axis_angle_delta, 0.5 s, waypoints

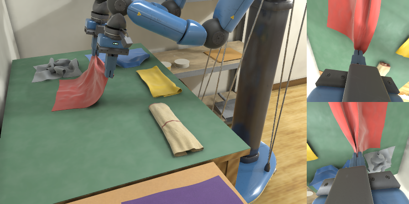R 598 -115 921, 24 0 -97, 97 -2 24, 4. L 596 105 923, 24 0 -97, -97 2 -24, 2. Base. Camera 767 962 1312, -31 -81 -50, -93 36 -2

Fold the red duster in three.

right position: -1.3 -0.2 6.5; rotation: -0.02 -1.00 0.07 8.9; gripper: 0.0
left position: -1.1 0.2 6.4; rotation: -0.05 -1.00 0.08 9.1; gripper: 0.0
base: 0.0 0.0 0.0
